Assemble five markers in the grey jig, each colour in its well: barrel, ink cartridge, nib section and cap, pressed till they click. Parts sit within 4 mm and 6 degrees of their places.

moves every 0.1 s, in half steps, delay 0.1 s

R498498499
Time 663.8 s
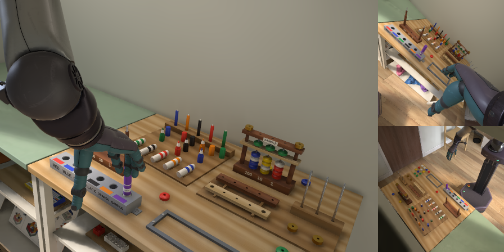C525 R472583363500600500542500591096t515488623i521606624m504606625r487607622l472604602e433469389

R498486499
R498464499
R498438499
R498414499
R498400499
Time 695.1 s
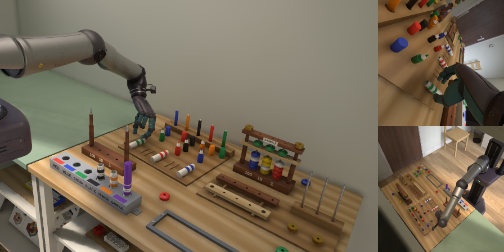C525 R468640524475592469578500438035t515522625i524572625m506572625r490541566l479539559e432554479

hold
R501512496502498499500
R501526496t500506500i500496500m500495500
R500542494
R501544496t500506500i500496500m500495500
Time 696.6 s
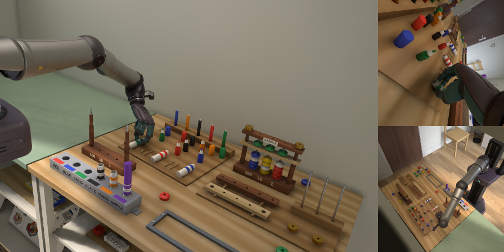C525 R467645522480594472578498437014t515534624i523564625m505563625r490541562l479539556e433548478

R461436430519516462500t502520492i498489496m501489495l500500498
R459440424520516459500t501516494i498491497m500491496r500501497l500500498
R458446420522516457500t501517494l500501498
R459450422522518457500t502519493i499491497m499490496r500501498l500501498
R459454424521518455500r499501498l500501498e441414489
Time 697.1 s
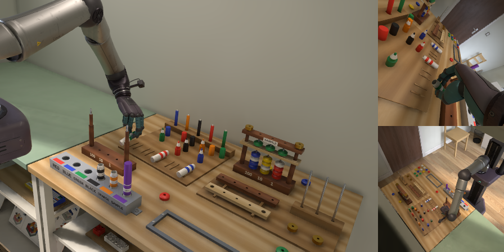C525 R461633510504599486569487429015t515533624i523564625m506562625r490541558l479540553e429519475

R460456426521518455500t502523491i499489496m500488495e433426491
R460460428521516455500t502519493i499491497m500490496r499501499l500501499
R461462430524516456500r500501499
R460468428524516456500t502520493
R460470428524514456500
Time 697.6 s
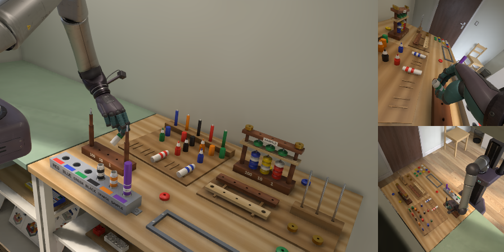C525 R453625497533595499555480419015t515533624i524564625m507563625r490542556l478541551e416507473

R458474426524514456500
R460478426526514456500
R459484424526514456500
R459490422527512455500
R456500419527512455500
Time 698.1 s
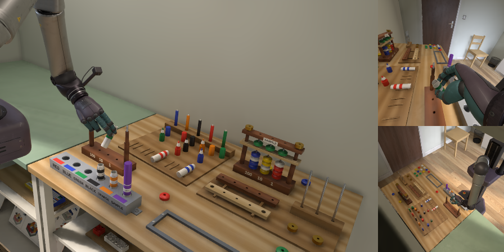C525 R446620483560580509541480411015t515533624i524564625m507563625r490543556l478542551e402504474

R455508417530510457500e413536523
R455522417530510459500e410552528
R457536416533510460500
R461546423532510465500
R468548436530508471500
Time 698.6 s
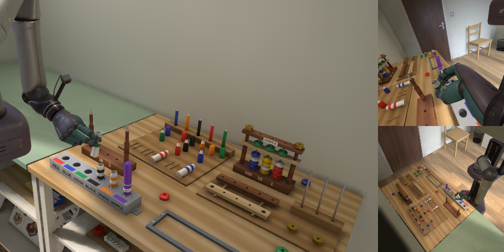C525 R438623468581556518530488405015t515533624i524564625m507563625r490543556l478542551e385514480

R479538454522504482500
R488524472514502490500
hold
hold
hold
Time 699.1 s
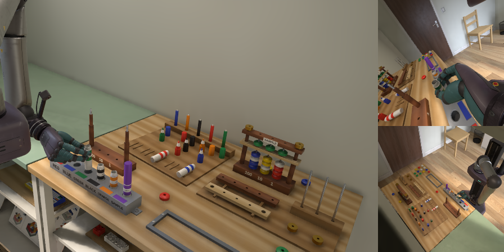C525 R435628461587544522527497404015t515533624i524564625m507563625r490543556l478542551e378522482

hold
R502504499501500504500
R502510499502500506500
R502516499
R501522498
R501530498
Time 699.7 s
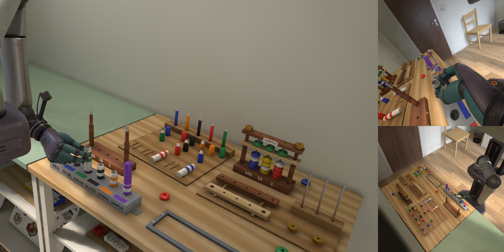C525 R435630461586546523526498404015t515533624i524564625m507563625r490543556l478542551e379523482

R501536496
R501538498t502519493
R499534498
R499522498
hold
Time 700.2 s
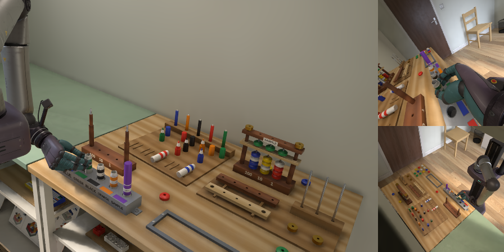C525 R435637461586546523526498404015t515533624i524564625m507563625r490543556l478542551e379530484

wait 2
R501500498
hold
Rt501510497i499495499m499494498
Rt500501500i500499500m500499500
Rt500498500i500502500m500502500
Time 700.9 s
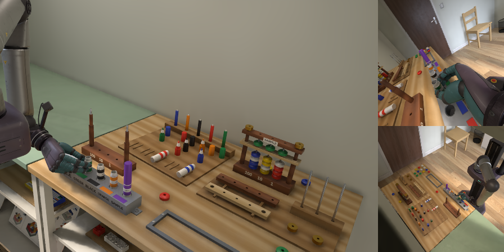C525 R435638461586546523526498404016t515533624i524564625m506563625r490543556l478542551e379531484

Rt500496500i500504500m500504500
hold
Ri500502500
Rt500497500i500499500m500502500r500500503l500499501
Ri500499500r500499504l501498505
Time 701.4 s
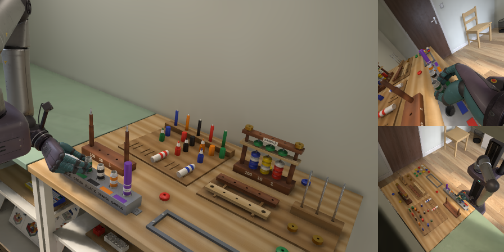C525 R435638461586546523526498404024t515528624i524568625m506567625r490543556l478542551e379531484

R499482498t500494500i500504500m500505500r500498507l500499504
R499454498m500504500r500499504l500499503
R511422501496498507500r500500503l500500502
R528400505488494518500r500500502e540376463
R551392511481488528500r500500502l501500502
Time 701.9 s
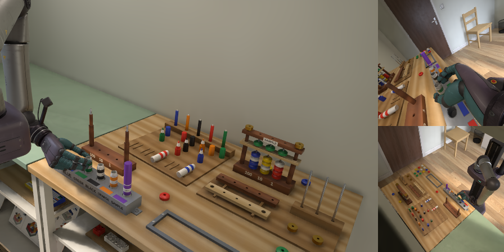C525 R435631461585548523527498404034t515522624i524571625m506572625r490541563l478540556e382520481

R571394516476486535500r500500502
R584400521475484538500r500500502l500500502
R594408525475484540500l500500502
R600416527475484540500r500499501
R607424529475484540500
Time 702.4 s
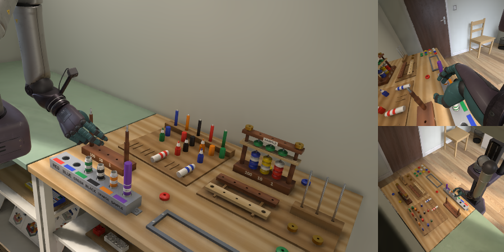C525 R449612465568571521538491408035t515522624i524572625m506572625r490541566l478539559e400492466

R612434530473484538500
R616446533473484538500
R621460534473484538500
R625476535473484540500
R626494537473482540500
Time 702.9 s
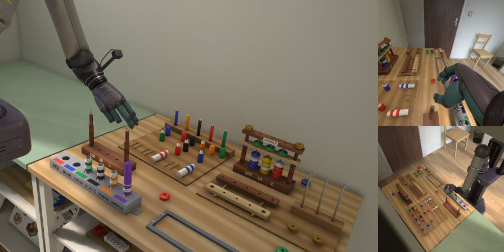C525 R471602472544589512550487414035t515522624i524572625m506572625r490540566l478539559e417482452

R623514535475482540500
R619534535475482540500
R614552532475484540500
R606568532473484540500
R596580528473484540500e595608529
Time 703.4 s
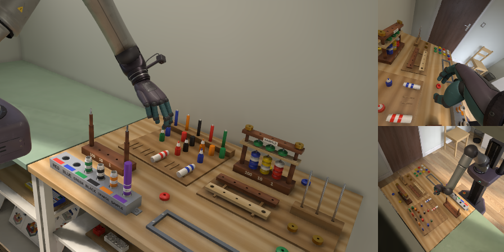C525 R494607479517599498562488423035t515522624i524572625m506572625r490540566l478539559e436494453

R586592527475482540500e589622530
R579598524475482540500
R572604522475482540500
R565608520475484540500
R556600516478486535500
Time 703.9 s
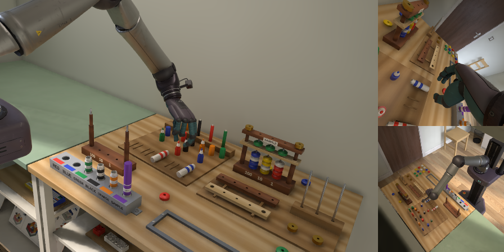C525 R510625484490598480573494432035t515522624i524572625m506572625r490540566l478539559e453521458

R543586513483488529500
R527560507489492520500
R513534503
hold
hold
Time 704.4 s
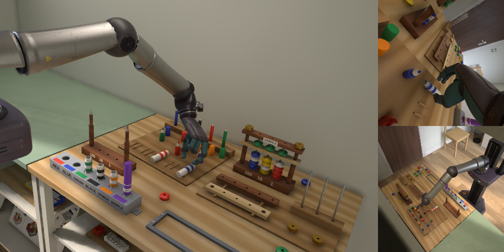C525 R516640485476592470578500437035t515522624i524572625m506572625r490540566l478539559e458541460

hold
R500498500500500500500
hold
hold
hold
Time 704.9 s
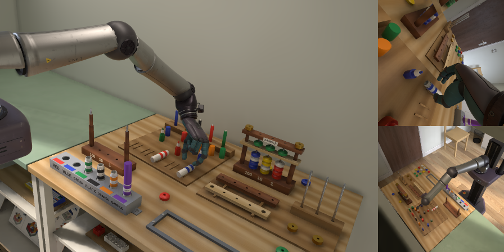C525 R516640486476592469578500437035t515522624i524572625m506572625r490540566l478539559e458542460

R499514498500498500500
R499528496t500504500i500495500m500495500
R499542496i500491500
R499546498i500496500m500495500
R499534498t500503500i500496500m500495500
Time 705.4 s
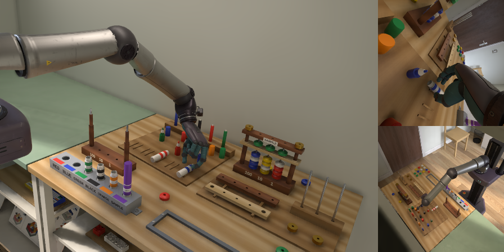C525 R517645485476592469579500438025t515526624i524565625m506567625r490540566l478539559e458546460

Rm500496500
Rt500503500
Rt500503500i500497500m500497500
R498502499t500503500
Rt500499500i500501500m500499500
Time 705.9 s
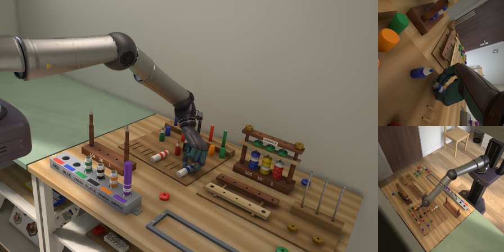C525 R517647485476592469578500438019t515529624i524563625m506563626r490540566l478539559e458549460

Rt501513496i499494498m500493497r500500499l501500499
Rt503528489i498487495m499487493r500500497l501500497
Rt505537483i497481493m499482491
R496496499i498481493m499482491r500500497
R495470497503502495500i498481493m499482491r500500497l500500498
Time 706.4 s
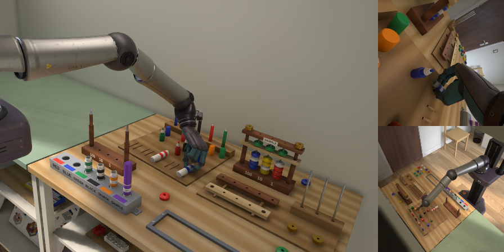C525 R517647485476592469579500438014t515532623i523562625m507561625r490540563l479540557e458549460

R491438496504504491500l500500498e490424501
R480400493507508481500t504530487i497484494m497484493r500500497l500500498e481376499
R464376491512512474500t503523492i498488496m497488495r500500497l500501498e466346497
R443366486514516467500t502516495i498491497m498491497l500501498
R427368482515516465500t502514496i498492497m500493497r500501497l500501498
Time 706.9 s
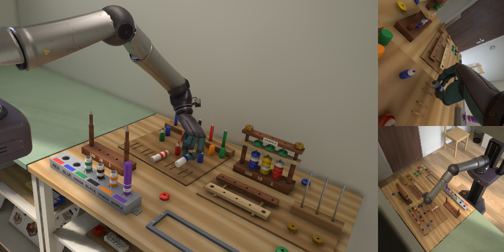C525 R512630485487596475575494434015t515531624i524562625m505560625r490540559l479540553e454525460

R409376479515516463500m501494497l500501498
R397386478516516460500t502516495m500493497l500501498
R386400475518516458500t502520493i499490497m500492496r499501499
R377412473520516457500t503525490i499488496m499489495r499502499e391390486
R370428470520514457500t503528489i498486495m500488494e387406487
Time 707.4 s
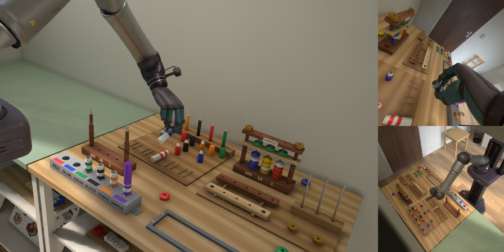C525 R493608482512598487564483425015t515531623i524562625m506560625r490542556l478542551e436497456

R366442470522512457500
R363460468522512457500t503528489i498484495m499487494r500501500
R363474468522510457500t503527489i498485495
R364492470524510456500t503525490i498486495m499488495
R364506470526508456500t502522492i498488496m500490496
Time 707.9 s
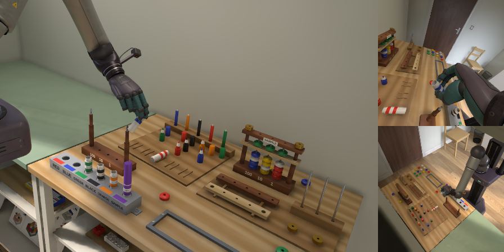C525 R468600477540592500552477417014t515532624i524562625m505560625r490543556l478542551e415485455

R368522471526506458500t502515496i499492497m501494498r500501499
R372538470528504457500t501511497i499493498m500495498
R381552472530502459500
R387564472533500460500t502510497i499495498m500496498
R396576474533500462500e389592573
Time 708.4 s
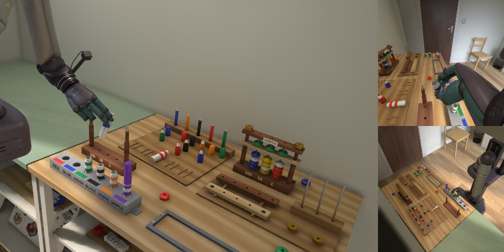C525 R443607473565574515543480412016t514531624i524562625m506561625r490544555l478542551e396491465

R404584474536498464500t502511497m500495498e382608569
R415592475537498467500t502514496i498492498m499494498e380622561
R424594479537496469500t502517495i498491497m499492497
R439584481535496476500
R455568485530496482500t502518495i498490497m500492497
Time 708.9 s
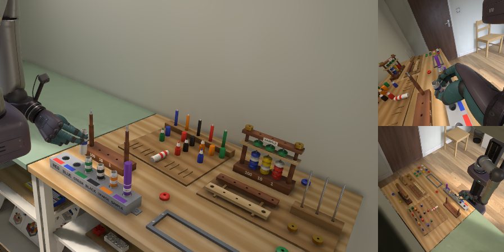C525 R427623469580552532542491409015t515531624i524562625m506560625r490544555l478542551e373515477

R472544489t502518494
R486522493511498495500t502517495i499491497
Rt501515495i499491497m500493497
Rt501514496
Rt501513496i499492498m499494498
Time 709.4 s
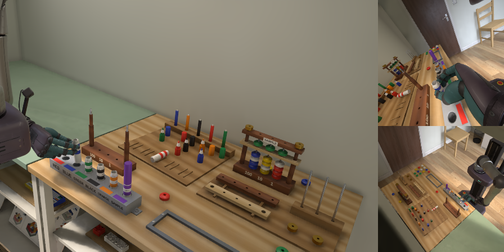C525 R423629468582544537543497410015t515531624i524562625m507560625r490544555l478542551e367522478

Ri499493498
R501500498499500504500t502512497m499495498
R503502495497500513500t502511497
R505508495496500518500t502510497i499493498m500495498
R505514495t501510497i499494498
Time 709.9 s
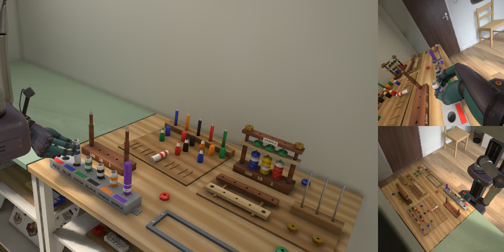C525 R423629468579549537543499410016t515530624i524562625m506560625r490544555l478542551e369520478

R503524497
R501532498t501511497
R499538498
R501536498t502513497i499493498
R499528498
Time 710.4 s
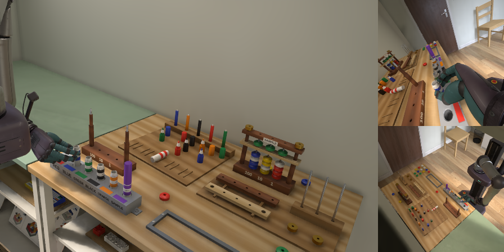C525 R424635468578551536543499410016t515530624i524562625m506560625r490544555l478542551e370525480

hold
Rt502512497
R501502498t502511497i499494498
R501500498t501509497m500496498
hold
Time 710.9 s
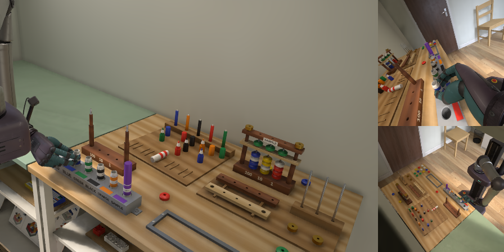C525 R424638468578552536543499410016t515530624i524562625m506561625r490544555l478542551e369527481

Rt501507498i499496499m500497499
Rt500503500i500499500m500499500
Rt500499500i500501500m500501500
Rt500497500i500503500m500503500
Rt500496500i500505500m500505500
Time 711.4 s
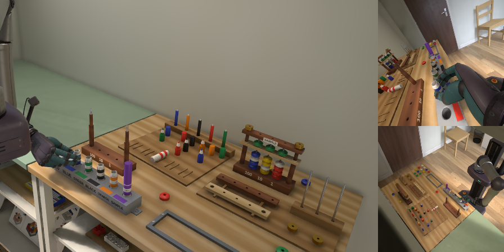C525 R424638468578552536543499410019t514528624i524563625m506562625r490544555l478542551e370527481

Rt501495500i500506500m500507500r500498504l500499504
Rt501498500i500504500m500505500r500497506l500499503
Rr500498507l501498506
R499494498t500497500i500504500m500504500l500499503
R499468498t500497500i500503500r500501503l500500503
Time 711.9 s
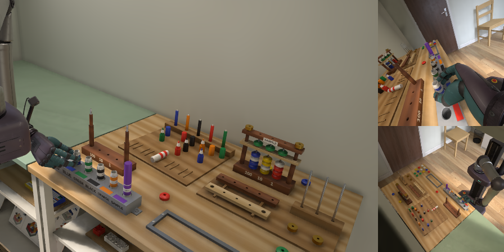C525 R424638468578552536543499410030t515524624i524569625m506569626r490541563l478540556e370527481

R504438499499500502500r500500502l500500502
R523410508491496513500r500500502
R545396521481492524500
R566394532474488534500r500499501l501500501
R578396537470488537500r500499501e612352425
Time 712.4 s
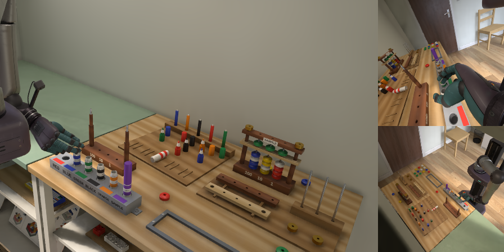C525 R428622471571562534546497411035t515522624i524572625m506572626r490541565l478540558e380507475

R586402541469486537500
R591408546469488537500
R598418550469486537500
R605430553469486539500
R610446556469486539500l500499501
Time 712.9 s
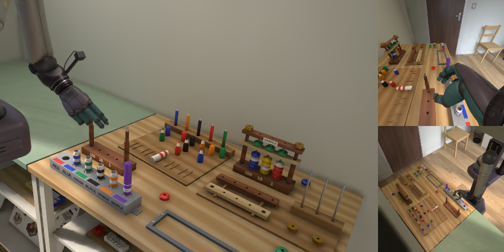C525 R446606480548584524555492417035t515522624i524572625m506572626r490540566l479540559e402485458

R615462558469486539500
R616484562469486537500
R618506562471486539500
R612530557471486539500
R606552555471486539500
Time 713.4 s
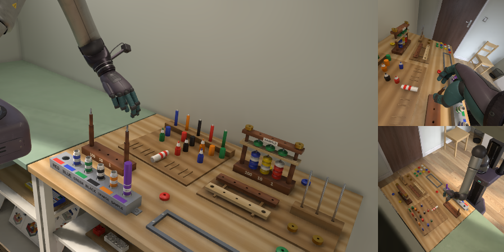C525 R467604492522597507564491424035t515522624i524572625m506572626r490540566l479539560e420487456

R596572549469486539500
R587586545469486539500
R579598539469486539500e582634551
R570604537471486539500
R563610533470486537500
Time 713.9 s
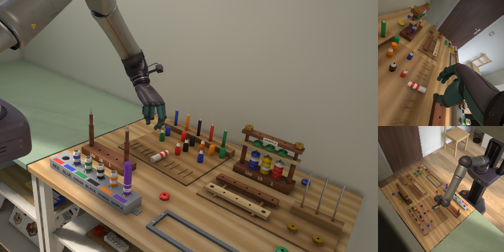C525 R484620501495599486573494432035t515522624i524572625m506572626r490540566l479539560e438510465

R555610529472486536500
R545598523477488531500
R533578516482492526500
R519548507490494515500
R509524502
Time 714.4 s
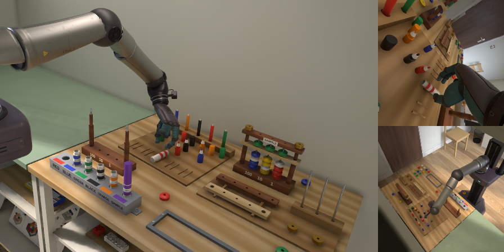C525 R492639505476592470578500437035t515522624i524572625m506572626r490540566l479539560e446540470

hold
hold
hold
hold
R499512498
R501528498t500505500i500495500m500494500
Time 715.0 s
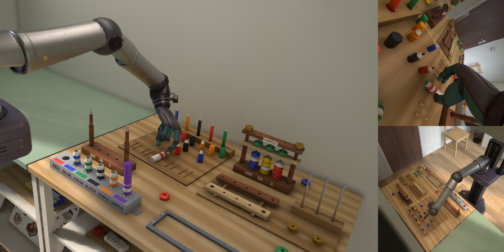C525 R492640505476592469579500438035t515522624i524572625m506572626r490540566l479539560e446542470

R501542496
R501546496t500505500i500494500m500494500
R499534498t500504500i500495500m500495500
Rt500504500
Rt500504499i499497499m500497499
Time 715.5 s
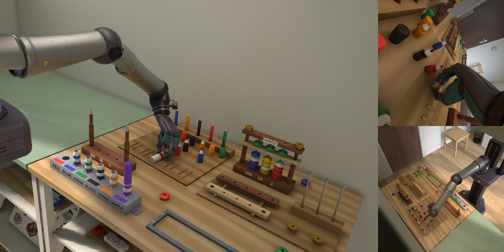C525 R492647505476592469579500438020t515528624i524564626m506563626r490540566l479539560e446549471

Rt500506498i499496499m500497498r500500499l500501498
Rt500508498i499495499m500495498r500500498
R495496497502502499500t501508498i500494499r500500497l501501498
R488472495503504495500t501509498m500495498l501500498
R475442490507506488500t501510498i500493498m499494498r500501498e488410501
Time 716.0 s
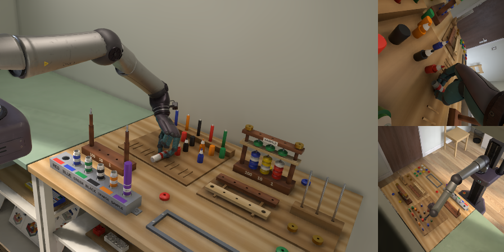C525 R492647505477592470578499438017t515530624i524563625m507562625r490540563l479540557e446548471

R456408481512510474500t501511497i499493498r500501498l500500498
R433392472515512465500t501513497i499492498m499494498r500501498
R416390464518516458500t501514496m500494498r500501498l500501498
R407398461520516457500t501516495i498491497m500493497r500501498
R404408459521514455500t502517495i498490497m500492497l500501498
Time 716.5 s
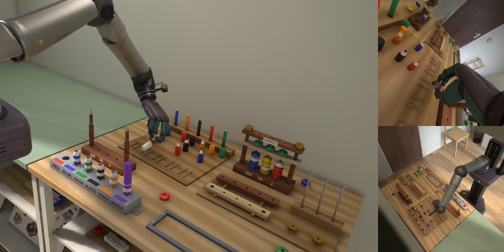C525 R480628501496598481571489431016t515531624i524562626m506561625r490542560l479540555e437518469

R402418458521512455500t502518494m500491497r500500498
R398428459523512455500e397404488
R396436457523510455500t503520493i498489496r499501498l500500499e394420491
R394446458524510456500t502516495i499490497m499493497r499501498l500501498e392434491
R393454456526508456500t502514496i499492497m499494497
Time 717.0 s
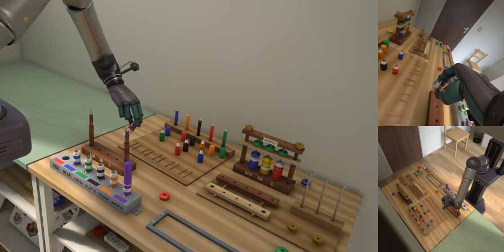C525 R461614494526596496561480424015t515531624i524562626m506561625r490542558l478541552e417498467

R391468455526506456500i499491497m499493497r500501498
R391478455527504455500t502512497i498493498m500495498l500500499
R389492455527502455500t502511497
R389506455530500457500
R391522455533496460500i499493498m500496498
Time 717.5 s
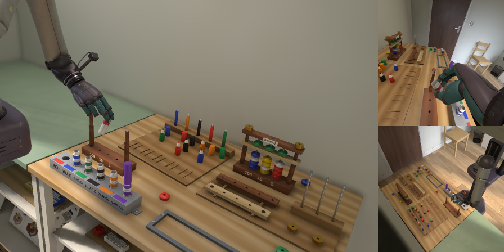C525 R440609487554583512553477418016t515531624i523562626m506561625r490543556l478542551e396494467

R394534454535494462500t501511497
R401548456536492465500
R408558458539490467500
R415568461542488470500e371594522
R424574462543488474500e371602514
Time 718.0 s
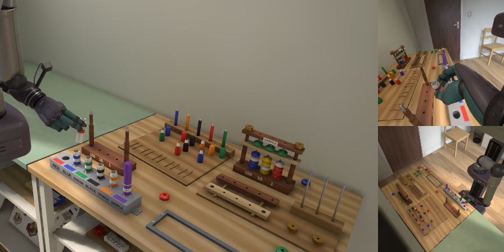C525 R421618480571562534553485416016t515531624i524562626m506561625r490543556l478542551e373506473

R438570469540488481500
R452560476534488489500
R471540483523492494500
hold
R497508495
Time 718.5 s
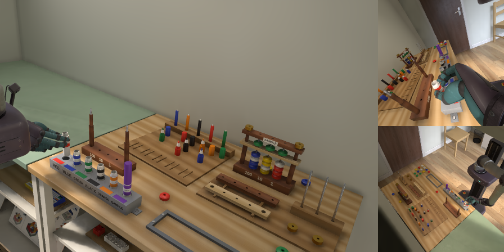C525 R412628476573546550558497418016t515531624i524562626m506561625r490543556l478542551e356521473

hold
hold
hold
R501500498500500506500
R503504497501500510500
R503512497
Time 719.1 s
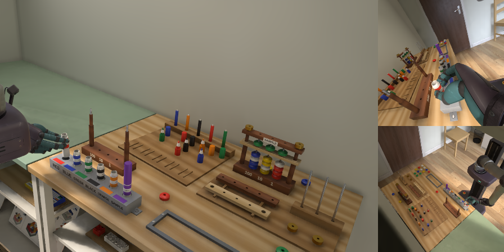C525 R412629476573547550558498418016t515531624i524562626m506561625r490543556l478542551e357520473

R503520497
R501530498
R501536498
R501536498
R501532498
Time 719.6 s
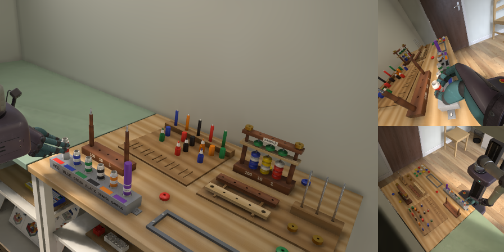C525 R412634476571549550558500418016t515531624i524562626m506561625r490543556l478542551e357525475

R501522498
hold
hold
hold
hold
